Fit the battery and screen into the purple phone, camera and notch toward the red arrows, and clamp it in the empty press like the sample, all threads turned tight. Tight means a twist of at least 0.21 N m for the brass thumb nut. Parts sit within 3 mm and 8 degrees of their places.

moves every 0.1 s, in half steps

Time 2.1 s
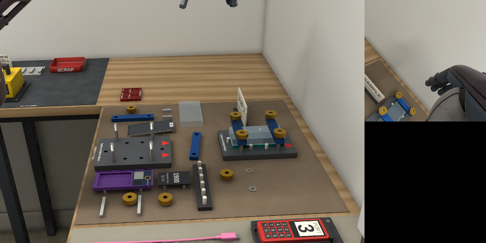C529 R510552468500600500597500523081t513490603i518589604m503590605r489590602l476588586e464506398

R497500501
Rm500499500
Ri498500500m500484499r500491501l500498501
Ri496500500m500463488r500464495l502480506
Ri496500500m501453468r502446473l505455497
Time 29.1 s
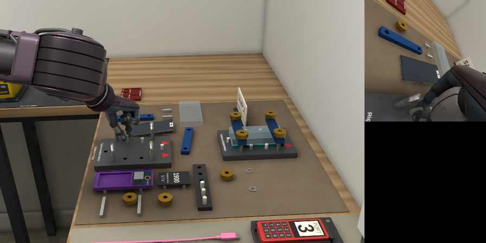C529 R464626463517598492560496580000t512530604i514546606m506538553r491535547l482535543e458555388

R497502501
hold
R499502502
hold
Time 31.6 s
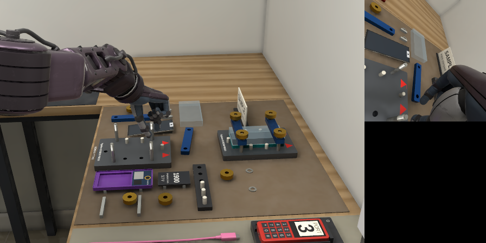C529 R481613446517598492554498584009t512524604i513555605m505537562r492534555l482533549e446549368

R581502421496490498500e467514462
R578510424496492498500l500500501
R576518423496492498500
R571526429496492498500
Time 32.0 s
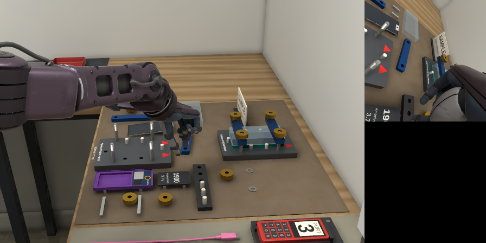C529 R498615429518598491549499587009t512524604i513555605m505537562r492534555l482533550e441551362

R562534438496492498500
R544540457498494499500
R527538475498496499500
R511526490
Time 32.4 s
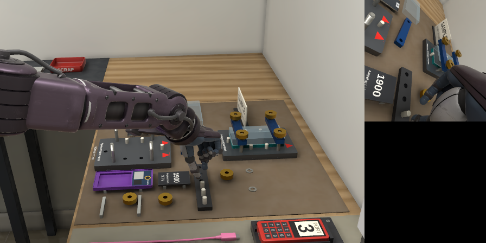C529 R506623420518598491546500589009t512524604i513555605m505537562r492534555l482533550e442553363

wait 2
R497498501
hold
R497504501
R497516501
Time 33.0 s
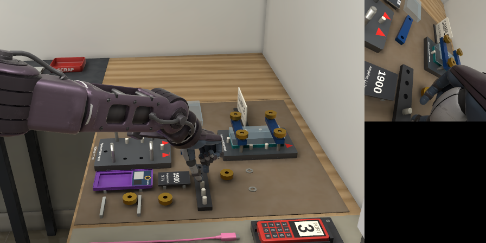C529 R506623420519598491545500589009t512524604i513555605m505537562r492534555l482533550e443554364

R497526501
R498528499
R499520502
R499510502
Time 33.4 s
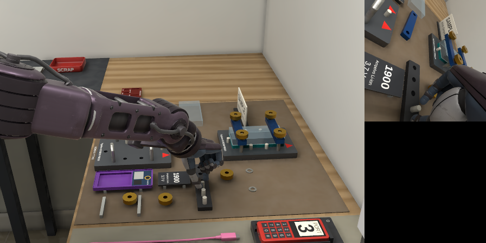C529 R506628420518598491545500589009t512524604i513555605m505537562r492534555l482533550e444555365

hold
hold
Rt500505500i500495500
hold
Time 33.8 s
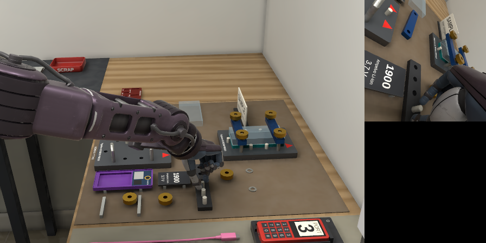C529 R506629420519598491545500589005t512526604i513552605m505537562r492534555l482533550e444555365

Rt500505500i500495500
Rt500504500i500495500
Rt500504500i500495500
Rt500504500i501494500
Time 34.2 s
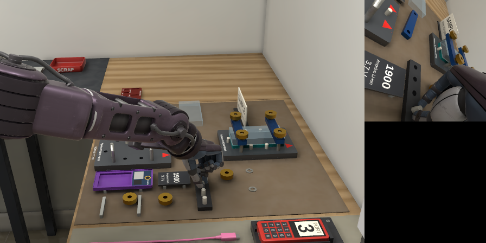C529 R506629420519598491545500589000t512530605i513548606m505537562r492534555l482533550e444555365

Rt501503499i501496499
R497500501t501508497i502492496m500500498r500500498l501500499
Rt501510496i502490495m501500497l501500498
Rt501506498i501494497r500500497
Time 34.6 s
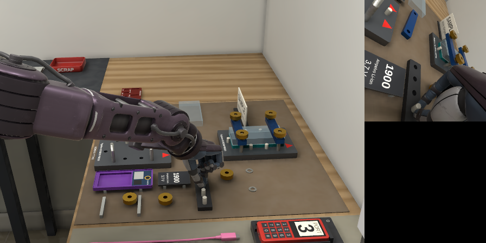C529 R507629420519598491545500589000t512534604i514546605m505537560r492534554l482533549e444555365

R495492502i501493497m500500497l501500498
R494478504500498500500t502505498i501492497r500500498l500500498
R487464509500494500500t502506498i501491496m500500497r500500498
R471454520500488500500t501506498r500500498l500500498
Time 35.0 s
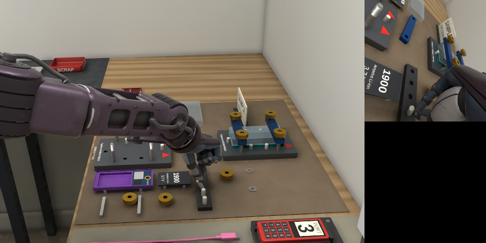C529 R505625421519598491543500590000t512535603i514543604m505537557r492534551l482533546e443555364

R455448534500482500500m500500497r500500498
R440440547500474500500t500501501i500501501m500500506r500500505l500500504
R430438556500468500500i500500501
R421442560500466500500t501502501i500499501
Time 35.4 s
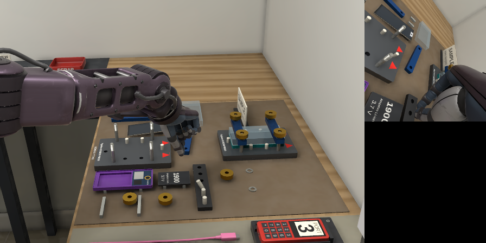C529 R494614430520598494527500596000t512534604i514545605m505536561r492533555l482533549e440553361

R418456563500464500500t501501500i500499500l500500501
R417470565499464502500t501506498i501494498m500500499r500501499l500500499
R430488556499468502500t502512496i502489496m500500497r500500497l500500498
R461498532t501507498i501494498l501500498
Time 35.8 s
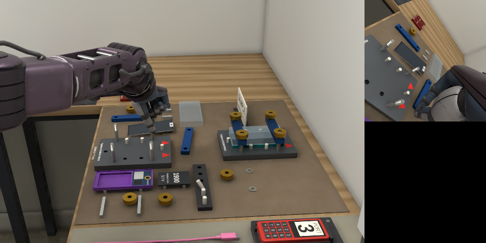C529 R481609440521598498507500600000t512536604i514544605m505537561r492534554l482533549e440551362

Rt501504499i501496499m500500497r500500498l501500498
R497500501m500500497r500500498l500500498
hold
hold
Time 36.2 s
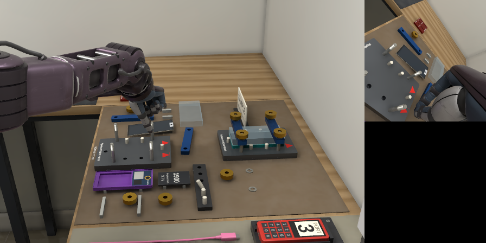C529 R479609441521598499505500600000t512535604i515544606m505537557r492534552l482533546e441551362

R504500495500502496500t501502499i500498499m500500501r500501500
R516500485500506487500t500495500i499504500m500500503r500500501l501500501
R529508471499510478500t500489500i498510500m500500505r500501503l500500501
R541520460499514469500t500488500i498511500l500500501
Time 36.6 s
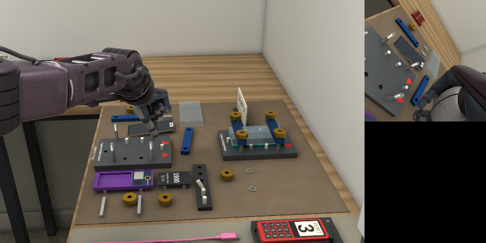C529 R483609439528596498508500600000t512531604i514548606m505537560r492534553l482533547e439552360

R549532452499518464500t500492500i499508500r500500502l500500501
R550538450497520463500l500500501
R550538450497518463500r500499501l500500501
R551540451495518463500l500500501
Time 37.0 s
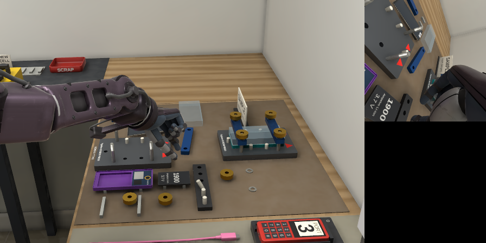C529 R494617428551586491521498598010t512523604i513555606m505537562r492534555l482533548e435556357

R547540456494516466500l500500501
R538538465494514471500l501500502
R523526480496508480500
R511514492
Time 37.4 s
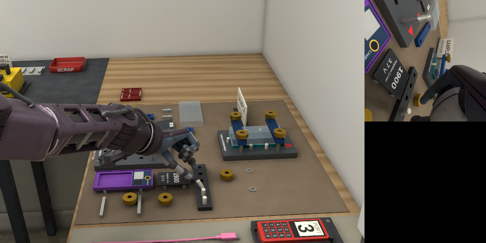C529 R501623421563576484528497596010t512523604i513555606m505537562r492533555l482533550e434559356

R503502499
hold
hold
R504510502498500499500
R508520502496502498500
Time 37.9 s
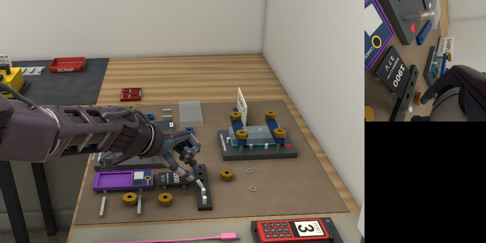C529 R501624421564575484528497596010t512523604i513555606m505537562r492533555l483533550e435560357

R511526501
R509524500
R505516498498500499500
R502506501
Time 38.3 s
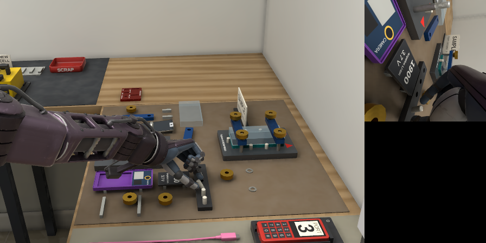C529 R503628420564575482529498596010t512523604i513555606m505537562r492533555l483533550e437561359

hold
Rt500505500i500495500
hold
Rt500505500i500494500
Rt500504500i500494500
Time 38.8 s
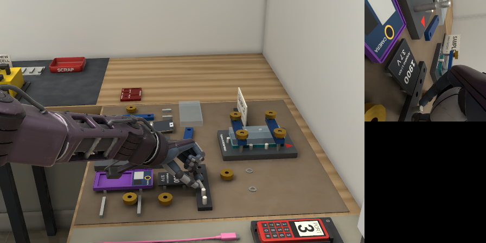C529 R504628421564575482529498596003t512528604i513551606m505537562r492533555l483533550e437561359

Rt500504500i501494500
Rt500504500i501493499
Rt501502499i501496498
Rt501507498i501492497m500500499r500501499l500500499
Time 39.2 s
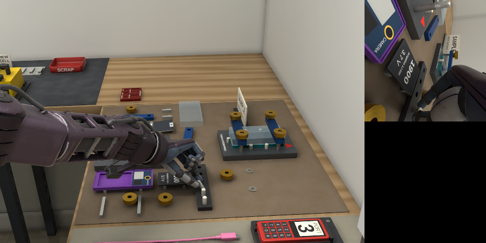C529 R504628421564575482529498596000t512529605i513547606m505537562r492533555l483533550e437561359

Rt501512496i502489496m500500497r500500497l500500498
hold
Ri502489496m500500497l500500498
R495494502i502488496m500500497r500500498l501500498
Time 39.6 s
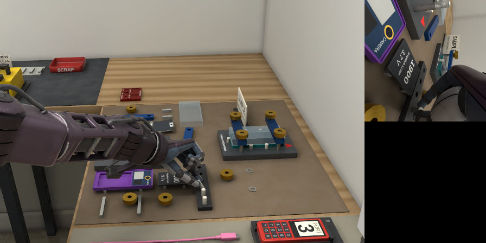C529 R504628421564575482529498596000t512531604i514547606m506537559r492533553l482533548e437561359

R492488503r500500498
R491478505501498503500m500500497r500500498l500500498
R489468510500496504500
R477456520501490512500t503510496m500500498r500500498l500500498
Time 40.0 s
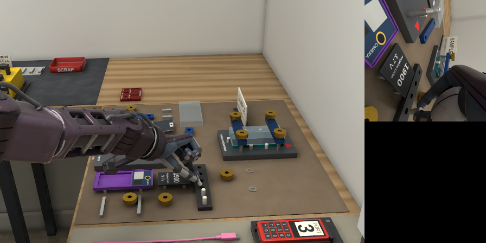C529 R502626421563575483528498596000t511531604i514546606m506537556r492533551l482533546e436560358

R463448531502484519500m500500498r500500498
R449440543506478525500
R441440550504474529500t503510497m500501498r500501499l500501498
R438446553504474530500
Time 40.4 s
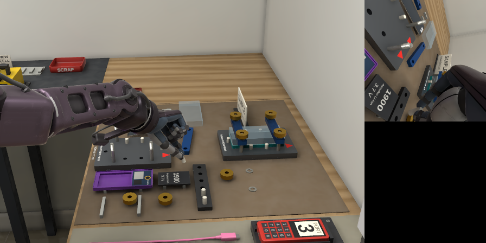C529 R494615428553584492516499599000t512531604i514546606m506537553r492533549l482533544e434556356

R439456555503474532500
R439470555500474533500t504511497r499501499l500501499
R439484555500472533500e528476526
R443506551499474530500e533480533
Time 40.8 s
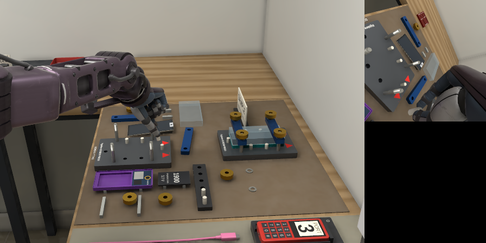C529 R482609439535594501498500600000t513530604i514546606m506538553r492535548l482535543e438552359

R451528543499480526500
R463554531498486519500i501489496r500501499
R476566522499490513500
R485568513
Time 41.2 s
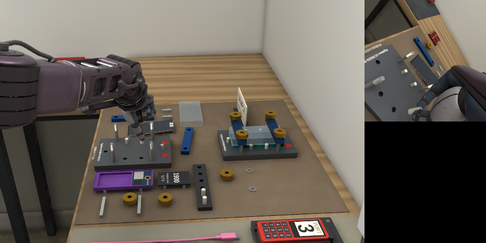C529 R474617446522597503487500599000t513531604i514546606m506538553r491535547l482535542e444552365

R492554507498498504500
R496530503
R497510501
hold
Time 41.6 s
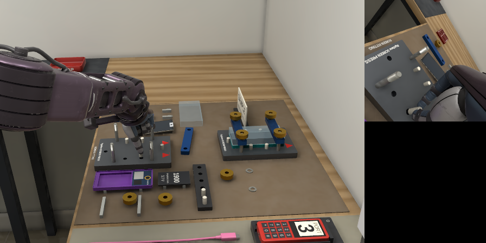C529 R473624446520598502486500599000t514531604i513546606m506538553r492536547l482535542e446554367

hold
R499502502497500501500
R500502500494500504500
R499504502t501510496r500501500
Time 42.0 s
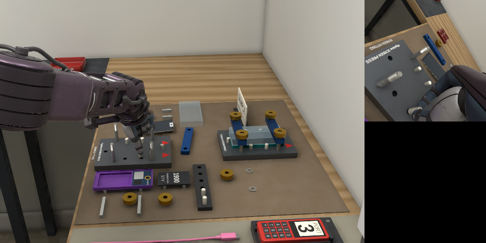C529 R473625446519598501486502599000t514531604i513546606m506538553r492536547l482535542e446554368

R501504503
R500504504
R500504504
hold
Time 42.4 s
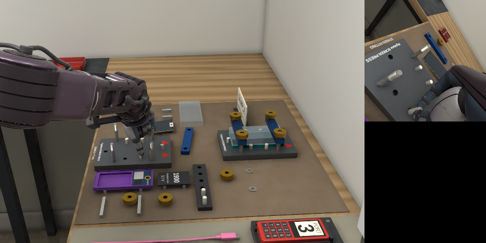C529 R473625446519598500486503599000t513531604i513546606m506538553r492536547l482535542e447554369

R499504502
hold
R497504501
hold
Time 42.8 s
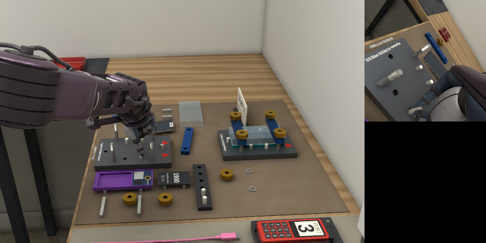C529 R474626447519598500486503599000t513531604i513546606m506538553r492536547l482535542e447554369

hold
hold
R498494499
R498488499
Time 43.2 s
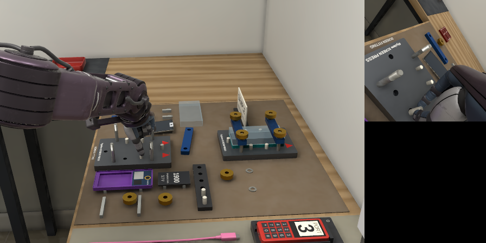C529 R473626447519598500486503599000t513531604i513546606m506538553r492536547l482535542e447554369

R499488502
hold
hold
hold
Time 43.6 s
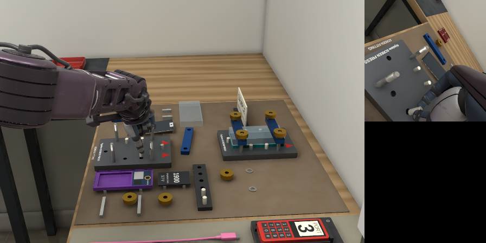C529 R474624447519598500486503599000t513531604i513546606m506538553r492536547l482535542e447554369

R496500498502500501500
R495502497505500503500
hold
R497504501
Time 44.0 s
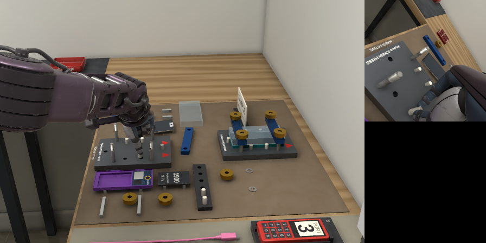C529 R473625446518598502486500599000t513531604i513546606m506538553r492536547l482535542e446555368

R500504504
R500504504
R501504503
hold
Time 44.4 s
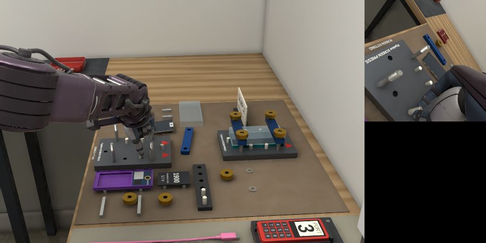C529 R473626447517598502486500599000t513531604i513546606m506538553r492536547l482535542e446555368

R497502501
R497502501
hold
Rt501509497i502488495
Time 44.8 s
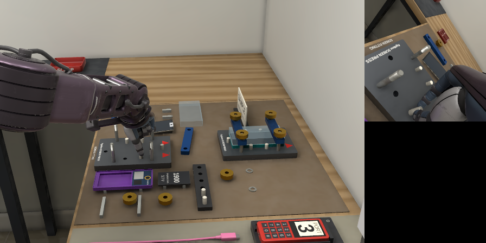C529 R473626447518598502486500599000t513531604i513546606m506538553r492536547l482535542e447555368

hold
hold
R497494501
R497488501
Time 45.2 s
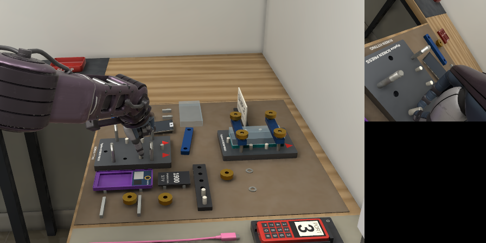C529 R473626446517598502486500599000t512530604i514546606m506538553r492536547l482535542e446555368

R499486502
R499492502
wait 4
R497500501
R496502498502500501500
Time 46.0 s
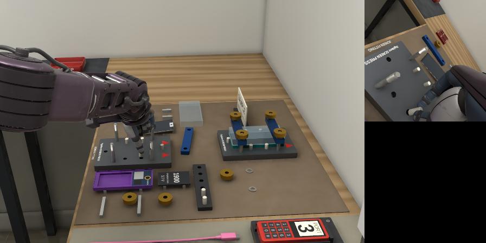C529 R473624446518598502486500599000t512530604i514546606m506538553r492536547l482535542e446554368

R497504501
R499504502
R502504505e506496505
R502504505e506496505
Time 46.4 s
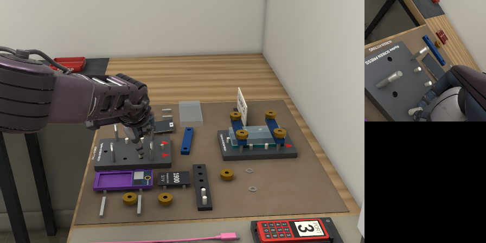C529 R473625446517598503486499599000t512530604i514546606m506538553r492536547l482535542e446555368

R500504504e505498503
R497504501
R498502499
R498502499
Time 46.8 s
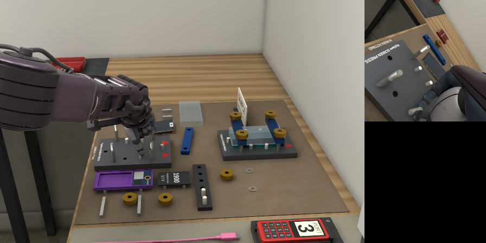C529 R473626447517598503486499599000t512530604i514546606m506538553r492536547l482535542e447555368

hold
Rt503510498i502489496
hold
hold
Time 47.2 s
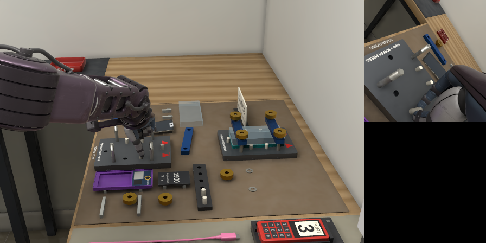C529 R473626447517598503486499599000t513530605i514546606m506538553r492536547l482535542e447555368

hold
R496504503
R496508503t501508497i501492497
R499508502t500503499i500497499
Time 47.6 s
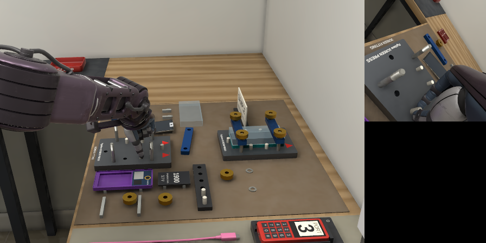C529 R473627447517598503486499599000t513530605i514546606m506538553r492536547l482535542e447555368

Rt500499500i500501500
Rt500497500i500503500
Rt501495500i500505500
Rt500494499i499507499m500499504r500499504l500499503
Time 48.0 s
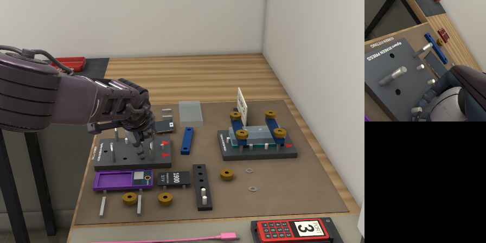C529 R473628447517598503486499599004t513527605i514549606m506538553r492536547l482535542e447555369

Rt500497500i499505500m500499503r500499503
Rt499500500m500499506r500498505l500498505
R497496501t500501500m500500504r500500503l500499502
R497476501m500500504r500501503
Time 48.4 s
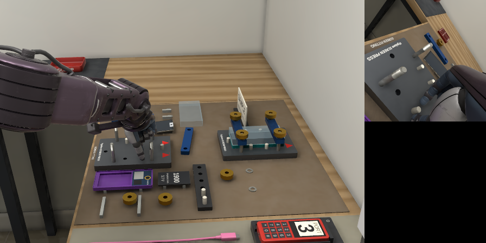C529 R473627447517598503486499599008t513525605i513554606m506537558r492535552l482533547e447555369

R501454498500502500500m500501503r500500502l501500501
R512436488500506500500m500500502
R524430476500514500500m500500502
R544440459501524498500r500500501l500500501
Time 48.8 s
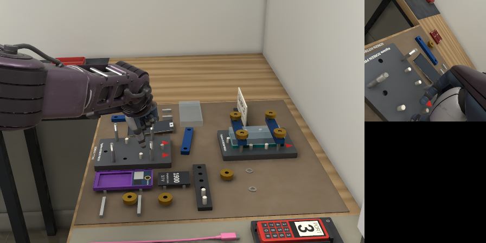C529 R476617444517598503490499600008t513525604i513554606m506537561r492535554l482533548e444553365

R558456446499532497500r500500501l500500502
R571480434499536497500
R574496431499538497500r500499501
R576514427499540497500e485502489
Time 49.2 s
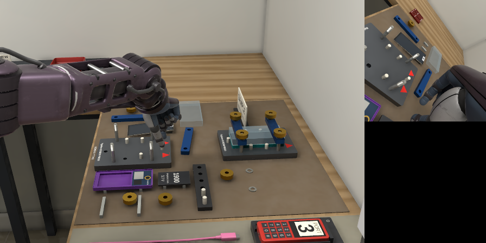C529 R488612432519598499513499599008t513525604i513554606m506537562r492534555l482533550e439553360

R575524429497542496500e495500497
R572534432497540496500
R564542439497534496500
R548544454498526499500
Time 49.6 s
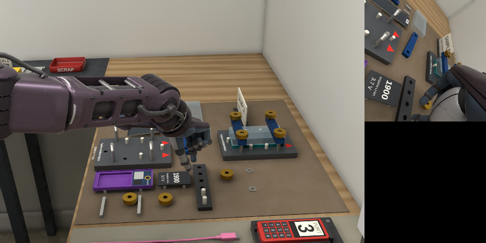C529 R500617420519598493535500594008t513525604i513554606m506537562r492534555l482533550e439553360

R534540470498518499500
R516526485
hold
hold
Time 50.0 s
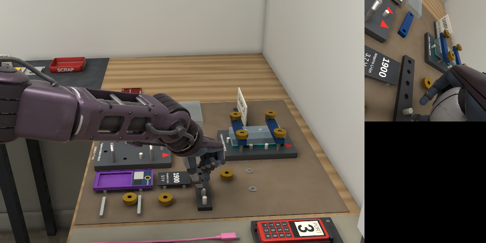C529 R506624414518598491545500589008t513525604i513554606m506537562r492534555l482533550e440555361

hold
hold
hold
R498498504
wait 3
R497510501
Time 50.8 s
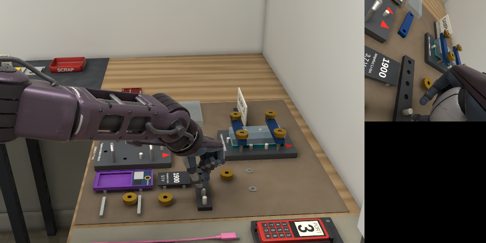C529 R506623414518598491545500589008t513525604i513554606m506537562r492534555l482533550e440555361

R497522501
R499530502500502500500
R499526502
R499516502
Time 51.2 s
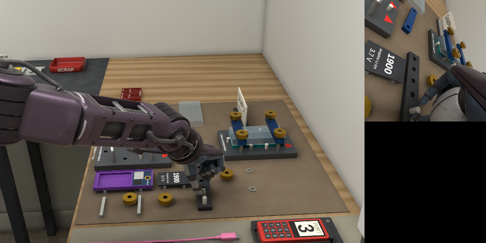C529 R507628414518598491545500589008t513525604i513554606m506537562r492534555l482533550e441556362

R497506501
hold
Rt500504500i501494500
hold
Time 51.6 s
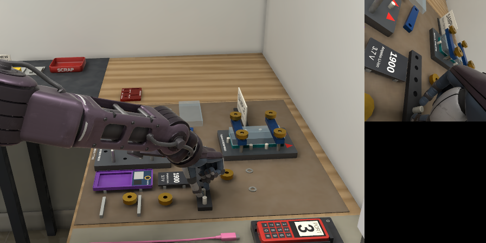C529 R506629414518598491545500589007t513525604i513553606m506537562r492534555l482533550e442556363

Rt500504500i501493500
Rt500504500i501493499
Rt500504500i501494499
Rt500501500i500497499
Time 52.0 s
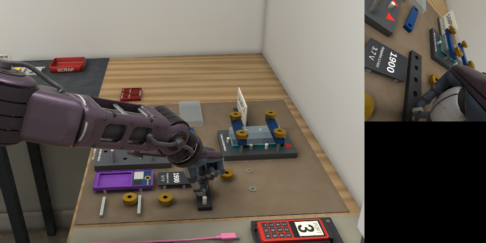C529 R506629414518598491545500589000t513529605i514547606m506537562r492534555l482533550e441556363

Rt500506498i501493498m500500499r500500499l500500499
Rt501510496i502489496m500500497r500500497l500500498
R497496501t501511496l501500498
R496482503i502487495m500500497l501500498
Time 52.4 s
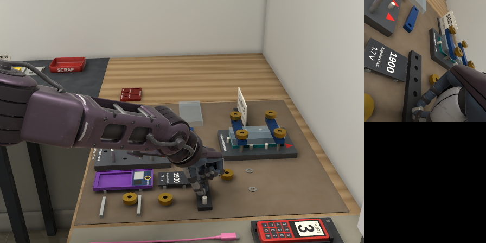C529 R506629414518598491545500589000t513530604i515546606m506537559r492534553l482533548e441556363

R493466506500498500500m500500497r500500498l501500498
R477454516500492500500r500500498
R457452531501486498500t501510497m500500497r500500498l500500498
R432460550500476500500
